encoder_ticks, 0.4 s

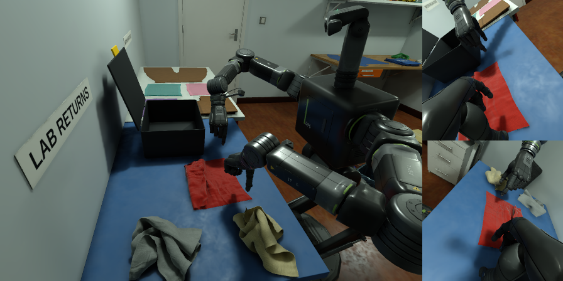R joints 118 56 -114 114 121 -50 -36, 418 -148 85, -7 -1 -100, 14 99 -2, 35, tips 15 12 124, 15 81 126, 7 43 74, -10 40 66, -22 39 59. L joints 100 55 -91 117 104 -55 -18, 415 113 81, -6 -1 -100, -22 98 1, 46, tips 15 -5 125, 15 -88 126, 6 -44 74, -10 -40 66, -21 -39 60. Torso joints 188. Base. Camera 643 629 577, -19 -82 -53, -98 19 5
3391,2687,756,3346,3423,1483,1637,35,15,12,124,15,81,126,7,43,74,-10,40,66,-22,39,59,3181,2669,1008,3381,3234,1423,1840,46,15,-5,125,15,-88,126,6,-44,74,-10,-40,66,-21,-39,60,188,0,0,2048

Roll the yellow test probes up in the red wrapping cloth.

3328,2540,787,3246,3511,1433,1472,34,15,13,124,15,80,126,7,43,74,-10,40,66,-21,39,59,3149,2639,1016,3356,3296,1388,1701,39,15,-9,125,15,-82,126,6,-44,75,-10,-40,66,-21,-40,60,187,0,0,2048
